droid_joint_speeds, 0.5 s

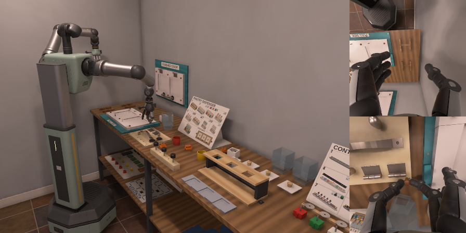R joints 83 98 -108 115 -67 -9 47, 307 -515 907, 1 2 -100, 53 84 2, 9, tips 0 -16 145, 23 80 145, 0 10 146, -23 87 142. L joints 139 18 -133 82 -76 49 12, 578 190 1272, -1 0 -100, 63 77 -1, 76, tips 0 48 145, 23 -46 147, 0 -46 146, -23 -46 147. Torso joints 822. Base. Camera -1442 -1523 1619, 86 39 -32, 41 -91 0

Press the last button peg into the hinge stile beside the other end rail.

[0.16, -0.62, -0.11, -0.33, -0.02, 0.10, 0.32, 1.00, 0.000, 0.000, 0.000, 0.000, 0.000, 0.000, 0.000, 0.000, 0.000, 0.000, 0.000, 0.000, 0.00, 0.00, 0.01, 0.01, 0.00, 0.00, 0.01, 0.39, 0.000, 0.000, 0.000, 0.000, 0.000, 0.000, 0.000, 0.000, 0.000, 0.000, 0.000, 0.000, 0.000, 0.000, 0.000, 0.000]
